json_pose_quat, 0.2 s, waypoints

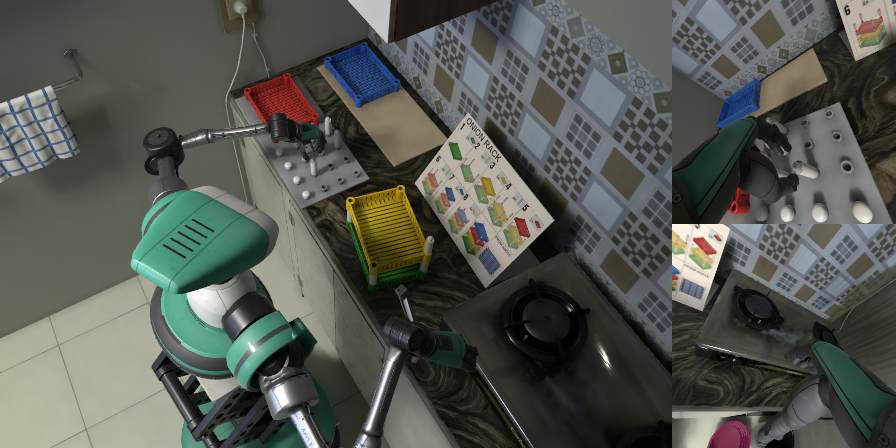R 341 -428 1143, 1 1 -100, 86 -51 0, 96, tips 15 -12 123, 21 106 124, 4 106 125, -13 107 122, -28 104 102. L 526 338 973, 1 0 -100, -99 -16 -1, 32, tips 15 -23 124, 24 -70 125, 6 -70 125, -10 -40 66, -22 -39 59. Base. Camera -124 -688 2438, 32 44 -84, 80 -60 -1
{"right": {"position": [0.341, -0.428, 1.143], "rotation": [0.002, -0.869, -0.496, -0.004], "gripper": 0.096, "thumb": [0.015, -0.012, 0.123], "index": [0.021, 0.106, 0.124], "middle": [0.004, 0.106, 0.125], "ring": [-0.013, 0.107, 0.122], "little": [-0.028, 0.104, 0.102]}, "left": {"position": [0.526, 0.338, 0.973], "rotation": [0.004, -0.762, 0.648, -0.002], "gripper": 0.032, "thumb": [0.015, -0.023, 0.124], "index": [0.024, -0.070, 0.125], "middle": [0.006, -0.070, 0.125], "ring": [-0.010, -0.040, 0.066], "little": [-0.022, -0.039, 0.059]}, "base": [0.000, 0.000, 0.000]}

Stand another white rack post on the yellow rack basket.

{"left": {"position": [0.526, 0.338, 0.950], "rotation": [0.003, -0.762, 0.648, -0.001], "gripper": 0.029, "thumb": [0.015, -0.027, 0.124], "index": [0.024, -0.068, 0.125], "middle": [0.006, -0.068, 0.125], "ring": [-0.010, -0.040, 0.065], "little": [-0.021, -0.039, 0.059]}}
